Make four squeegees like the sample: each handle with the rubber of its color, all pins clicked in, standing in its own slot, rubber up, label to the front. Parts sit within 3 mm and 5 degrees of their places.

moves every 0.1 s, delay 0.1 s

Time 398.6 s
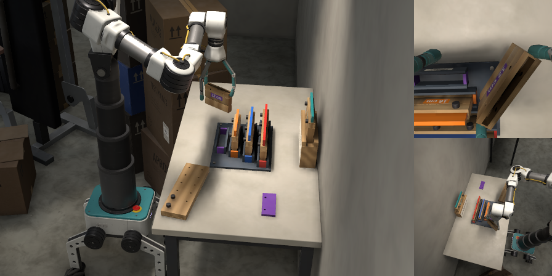C535 R503801761495600496569506572129t500433700i564534700m436534700e471737680

R494498453498548503500
R495499454499547502500
R498501458498542501500
R500506465497536501500
R504511475496526501500
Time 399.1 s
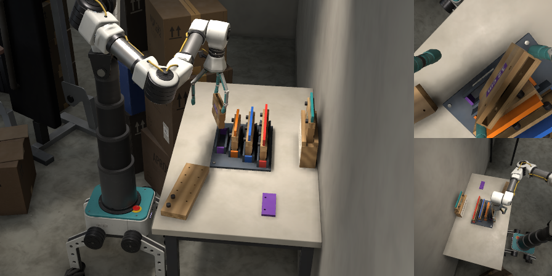C535 R501801742490599499599510514129t500433700i564534700m436534700e459738666

R506514484495518501500
R507514492
R506511498496504500500
hold
hold
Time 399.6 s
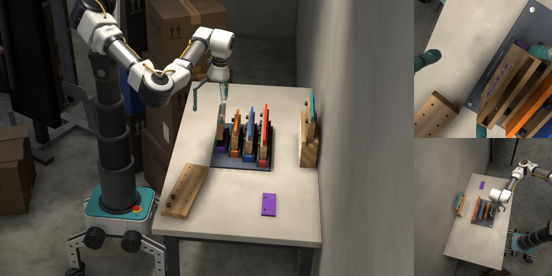C535 R503807734488599497599512488129t500433700i564534700m436534700e456739664

hold
hold
hold
R499499501
R499499501499500498500
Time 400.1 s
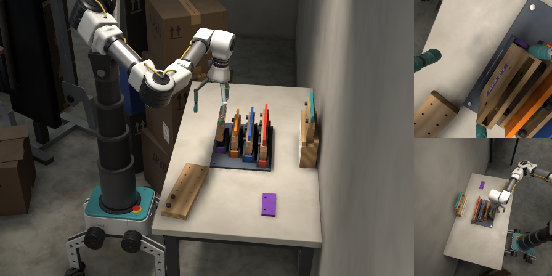C535 R503807734488599495599511488129t500433700i564534700m436534700e457740665

R498500502497501496500
R498502503497501495500
R498504503
R499507502
R499510501
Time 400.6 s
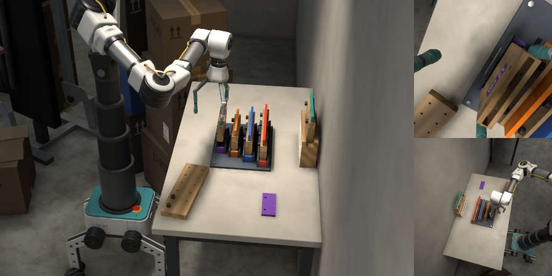C535 R503808734492599493599507487129t500433700i564534700m436534700e456741665

R499510502
R499509504
R499508504500500499500
R499508502502500499500
R499510498504500499500e490500491
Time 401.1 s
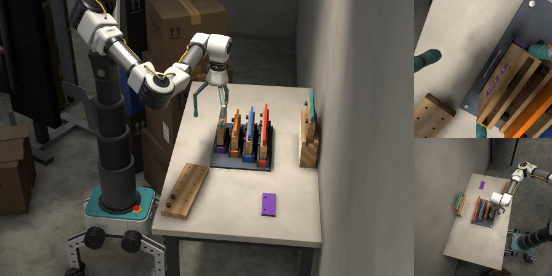C535 R503813735492599493599507487129t500433700i564534700m436534700e456743666

R498511494506500499500
R498512493506500499500
R498512495505500499500
R499510497
hold
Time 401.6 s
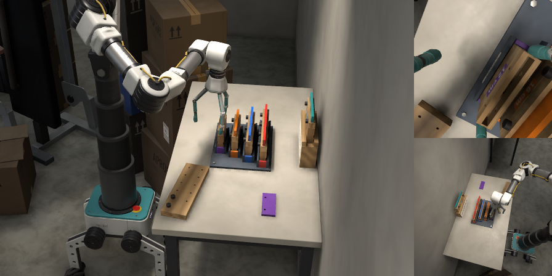C535 R503818733493600500599507487129t500433700i564534700m436534700e450744662

hold
hold
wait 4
Rt500497500i494500501m506499501
Rt500489500i502504501m498504501
Rt500482500i509509500m491508500
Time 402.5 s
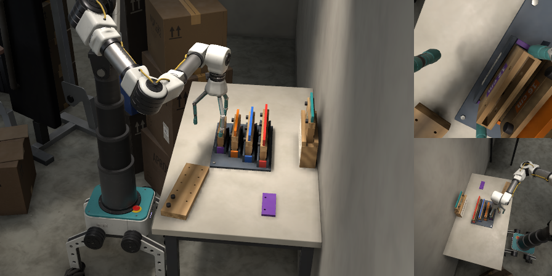C535 R503820733494600501599506487133t500429701i565535700m435535700e450744662

Rt500484499i511509499m489509499
hold
hold
R498496501
R497492502
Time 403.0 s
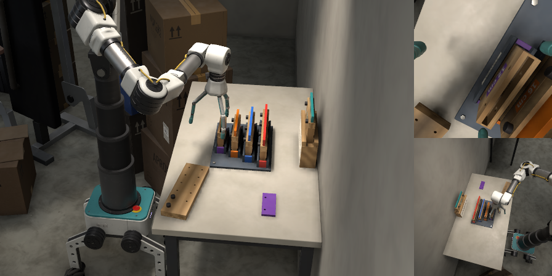C535 R503819733494600501599506487162t500413700i576544700m424544699e450744662

R494485502
R492479502
R492478502
R493480502
R494487502
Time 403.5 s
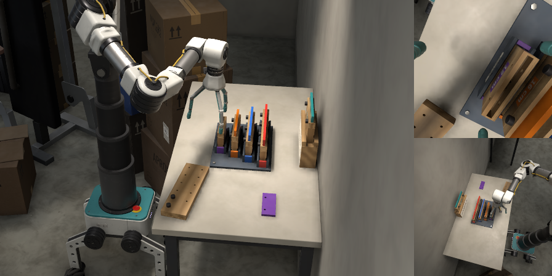C535 R501813733494600501599506487162t500413700i576544699m424544699e450742660

R497492501
hold
hold
hold
R500493500t500501500i499499500m501499500
R501487498t500506500i494496500m506496500
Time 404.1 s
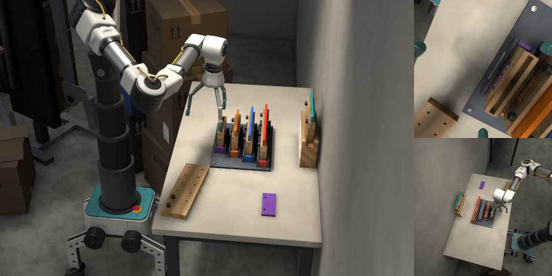C535 R500811733494600501599506487162t500413700i576544699m424544699e450741660

R505481490t500512500i490494500m511494500
R510479479500500499500t500512500i490494500m510494500
R518481464500500498500t500511500i490494500m510494500
R525485450t500512500i490494500m511494500
R530491440499499497500t500512500i490494500m511494500
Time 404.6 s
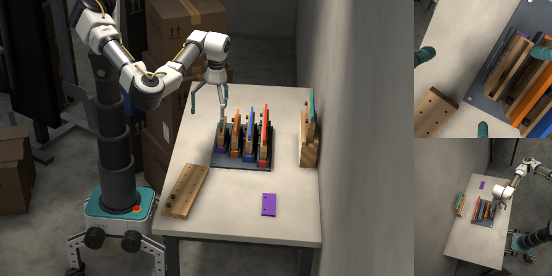C535 R505804725495600501599505487130t500429700i562535700m438535699e447736655

R532495434499499497500t500511500i490494500m511494500e481483481
R534497432499499497500t500512500i489494500m511494500e482484483
R535498430499500497500t500512500i489494500m511494500e485486486
R535498430499500497500t500511500i490494500m509495500e489489490
R535499430t500509499i488493499m512493499e494492494
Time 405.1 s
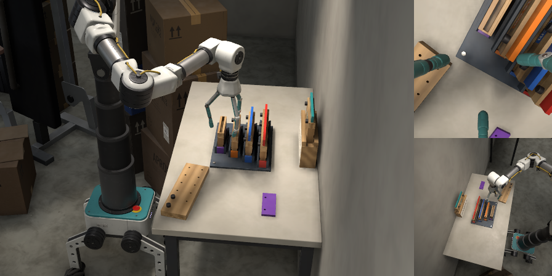C535 R517803701498600500599502488094t500447700i547527699m454527699e442730650

R534503432t500501500i499499500m501499500e501495499
R533509434t500505500i494497500m506496500e504498502
R532520438t500499501i502502501m497501501
R530531442i501501500
R527541447t500498500m497502500
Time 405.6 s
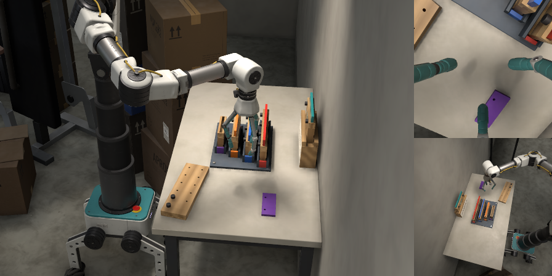C535 R531806672499600500599501488074t500456700i537522699m463521699e442729650

R524547452
R519547461
R514542470
R508532482
R504522491
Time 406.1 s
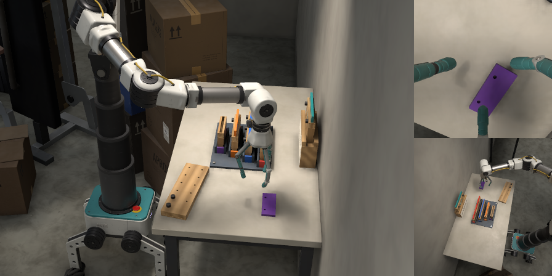C535 R541824653499600501599501488080t500454700i540523699m460523699e450735657

R501511497
hold
R499500501
hold
hold
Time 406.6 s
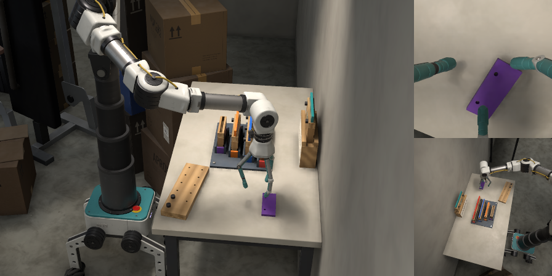C535 R542830650500600500599500488080t500454700i540523699m460523699e452737660

B501499500
B508495500
B520488500
B528483500
B528483500
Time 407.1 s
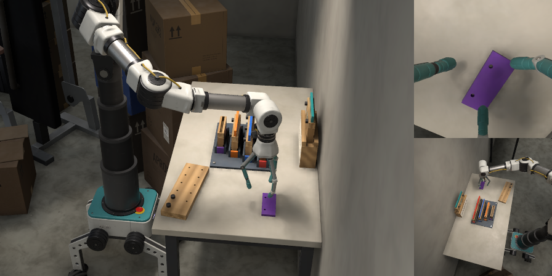C535 R549829646500600499599500488080t500454700i540523699m460523699e459737654

B518488500
hold
hold
hold
hold
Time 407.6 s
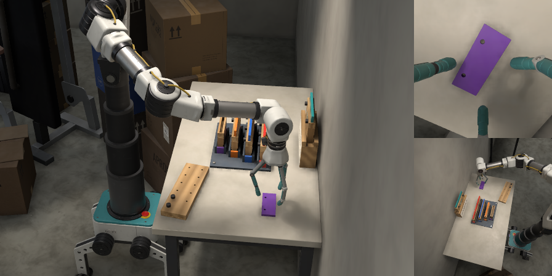C535 R553830641500600500599500488080t500454700i540523699m460523699e463737650

hold
hold
hold
R498504499 B500500500
R498509500
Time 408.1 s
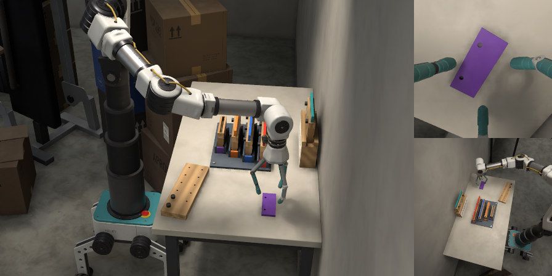C535 R553830642500600500599500488080t500454700i540523699m460523699e463737651

R498517501
R497523500
R497525500
R498522500
R499516501
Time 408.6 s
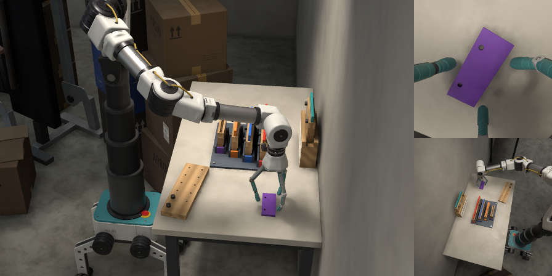C535 R553838641500600500599500488080t500454700i540523699m460523699e464740653

R499510501500500499500
hold
hold
hold
Rt500503500i498499500m502499500
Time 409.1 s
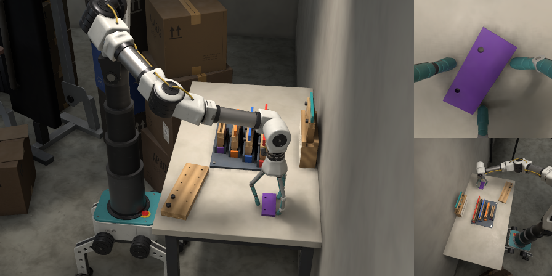C535 R553842641500600500599500488079t500454700i540523699m460523699e465742655

Rt500508500i493496500m507496500
Rt500512500i490494500m510494500
Rt500512500i490494500m510494500
Rt500507500i490494500m510494500
Rt500499500i501500500m510494500
Rt500506499i495496499m506496499
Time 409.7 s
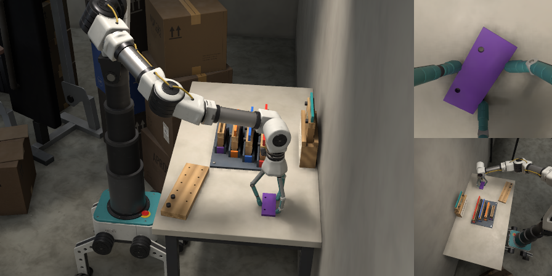C535 R553841641500600500599500488062t500462700i531519700m468519700e465742655

Rt500513497i489492497m511493497
Rt500518496i482489495m516490495
R498497502t500516497i484490496m516489495
R499494502t500517497i487489497m515487496
R499485502t500516497i491488498m511487497
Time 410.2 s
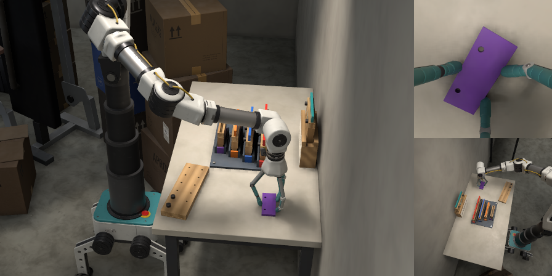C535 R553841641500600500599500488053t500463699i525518698m475519698e464742655

R499477501i491488497
R498470501500500500500m510486497
R498468501
R498471502i491487497m509485497
R499477501
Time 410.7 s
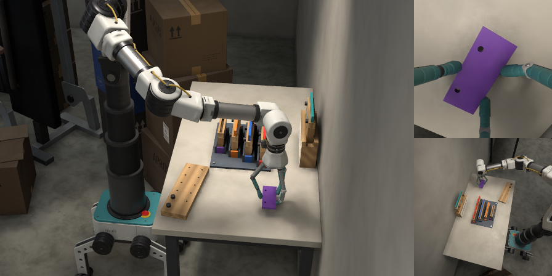C535 R553831641501600500599499488053t500463699i525518699m474518699e462738651

R499485502
Ri493487497m509486497
hold
hold
hold
hold
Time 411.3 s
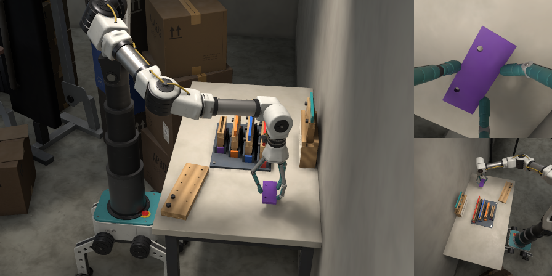C535 R553828641500600500599500488054t500462699i525517699m474517699e462737650

Ri494488498m507486497 B499501500
B492505500
B480512500
B471517500
Ri495487497m507485497 B470518500
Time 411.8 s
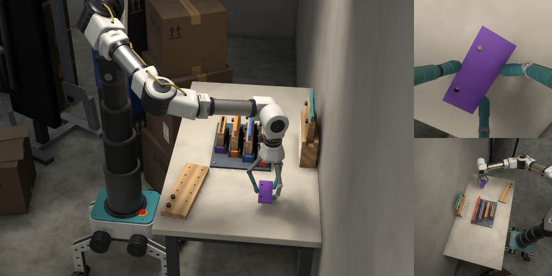C535 R546829646500600500599500488054t500462699i526517699m474517699e455737655

R498496504 B479513500
hold
hold
hold
hold
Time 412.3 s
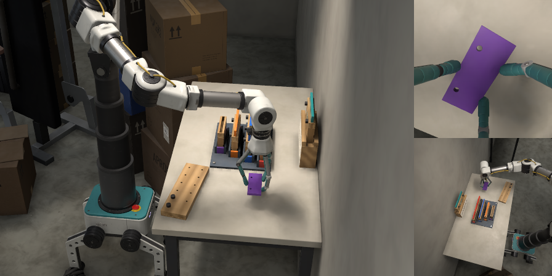C535 R542828651500600500599500488054t500461699i526516699m474516699e450737660

Ri496487497m506487497
hold
hold
hold
hold
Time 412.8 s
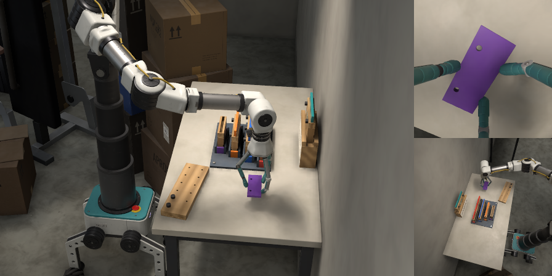C535 R541828650500600500599500488054t500461699i526516698m474516699e450737659

hold
hold
R497495505500496500500
R495490510500490500500
R492482518500480500500
R488475526500471500500
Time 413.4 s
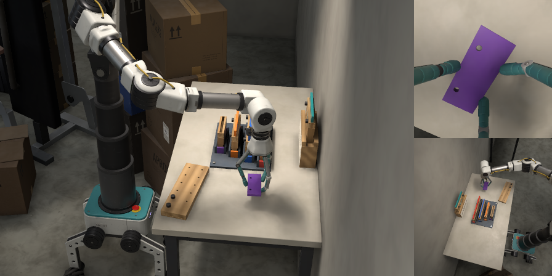C535 R541827651500600500600500492054t500461699i526515698m474516699e449737659

R485468534500462500500
R483463539500456500500
R482462542500452500500
R481464543500450501500e491484489
R481471543500450501500
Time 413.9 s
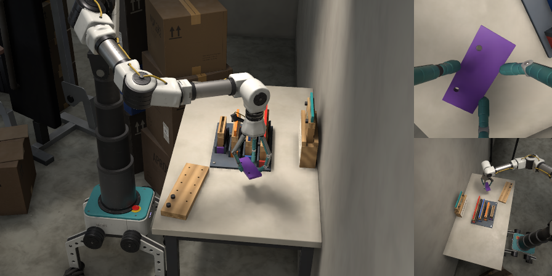C535 R536815664501600500590499543054t500461699i526515698m474516699e444733653

R481477544500450501500
R481483543500450501500
R481487543500450501500
R481490543500450501500t500519496i496488498m506486497
R481492544500449500500
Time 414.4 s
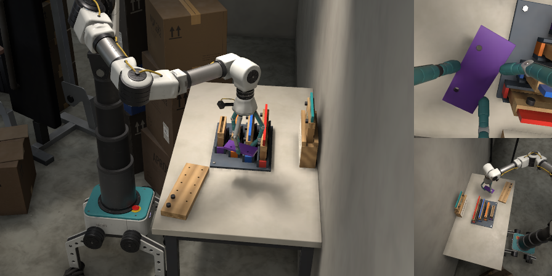C535 R528806683500600500534500594054t500461699i526515698m474516699e442729650

R481494544500449500500
R481495544500450500500e503497501
R482497544500450501500
R482498544500450501500
R481499545500450501500
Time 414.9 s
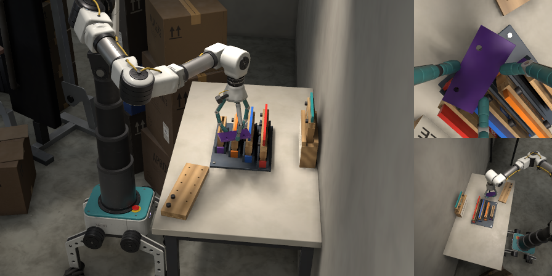C535 R521804700500600500463501593054t500461699i527515698m474516699e444728651

R479499547501450501500
R477498552501450500500
R476499556500451500500
R476503555500455500500
R479509550499461500500e517506515
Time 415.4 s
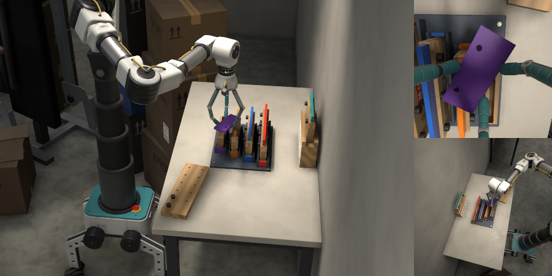C535 R512805721500600500412500547054t500461699i527515698m474516699e449730656

R483517539499471500500
R488523527499480500500
R492525516499489500500
R496523508
R498517503
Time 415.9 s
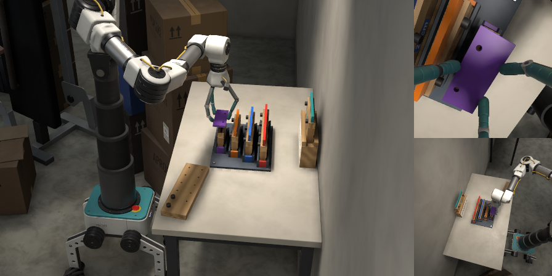C535 R507813733500600498401500514054t500461699i527515698m474516699e454734661

R499510501
R499505501
hold
hold
hold
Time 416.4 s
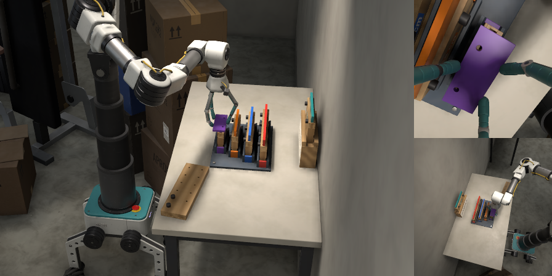C535 R507817734500600498401500514054t500461699i527515698m474516699e453736661

R499498501499499500500t500515498i497492499m505491499
R499497501t500505500i499497500m502497500
Rt500499500i501500500m499500500
R499496501t500499500i501500500m499500500
R499495501t500499500i502501500m498500500
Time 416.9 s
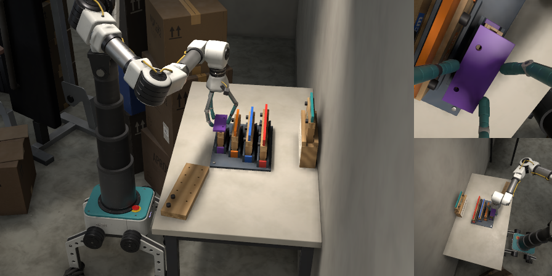C535 R507816734500600498401500513058t500458700i528516699m473517699e454736661

R499493502t500499500i502501500m498501500
R499489502t500495500i507504500m492503500
R499483501t500494499i509505500m489505500
R499479501t500497500
R499478501t500501500i505502501
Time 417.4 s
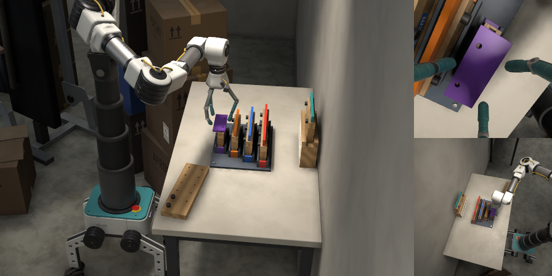C535 R507812734500600498401501513073t500453699i535521699m464521699e454734661

R499484501t500503501
Rt500502500
hold
hold
hold
R497499502500500496500t500506500i495497500m504497501
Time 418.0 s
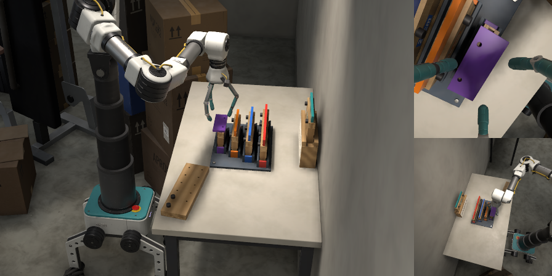C535 R507808734500600498401501513076t500455699i539522700m462523699e454732661

R494500502499500490500t500511500i490495500m509494501
R488501501498500481500t500512500i489494500m510494500
R484501502497500472500t500512500i489494500m511494500
R480502502497500466500t500512500i489494500m511494500
R478502503497500462500t500504499i495497499m505497499
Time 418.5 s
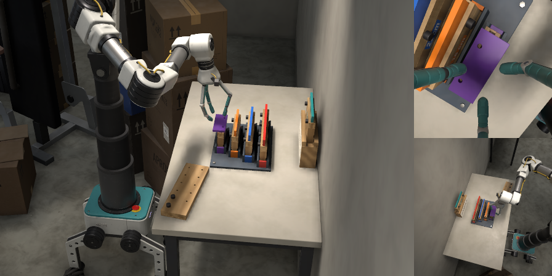C535 R505809733522597495403523513046t500471700i526515700m474515700e449734657

R478503504497499461500t500515496i481489494m519489494
R479506504497499461500t500503500i498499500m503498500
R481509504496499461500t500510498i488493497m512493497
R482516504496500460500t500496502i506503503m495503503e467535504
R483522504495499458500t500496502i505503502m495503502e475534510
